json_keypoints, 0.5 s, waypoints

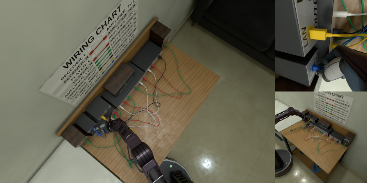R 458 -597 119, 100 7 -6, -5 -3 -100, 0, tips 11 34 103, 13 49 106, 6 38 52, -8 36 47, -19 35 43. Base. Camera 187 -525 1240, -3 -24 -97, -99 14 0
{"arm": {"points": [338.6, -605.4, 125.6, 458.6, -596.5, 128.9, 457.6, -597.2, 108.9], "thumb": [10.8, 34.5, 103.0], "index": [13.1, 49.2, 105.7], "middle": [5.6, 37.7, 52.5], "ring": [-8.1, 36.0, 47.3], "little": [-18.6, 35.4, 43.0]}, "base": [0.0, 0.0, 0.000]}

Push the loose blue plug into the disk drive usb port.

{"arm": {"points": [337.2, -602.2, 123.3, 457.5, -593.6, 130.5, 455.9, -594.9, 101.9], "thumb": [11.6, 23.3, 103.8], "index": [12.0, 57.9, 105.9], "middle": [5.6, 37.7, 54.5], "ring": [-8.2, 36.2, 47.9], "little": [-18.6, 35.4, 44.0]}, "base": [0.2, -0.3, 0.000]}
